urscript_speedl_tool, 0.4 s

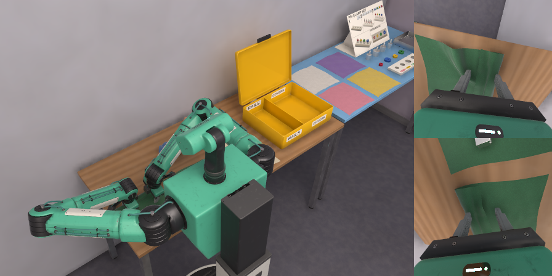R -283 1487 1230, -18 96 22, 59 28 -76, 57. L -389 1487 1151, -16 96 24, -60 -28 75, 57. Base. Camera 1519, -1 67 74, 100 1 0

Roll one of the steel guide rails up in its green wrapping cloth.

speedl(in_tool([0.002, -0.004, -0.026, -0.43, 0.01, 0.00]), a=5) # right
rq_move(106) # right
speedl(in_tool([0.000, 0.005, -0.026, 0.44, 0.00, 0.01]), a=5) # left
rq_move(103) # left
set_base([0.000, 0.000, 0.000])
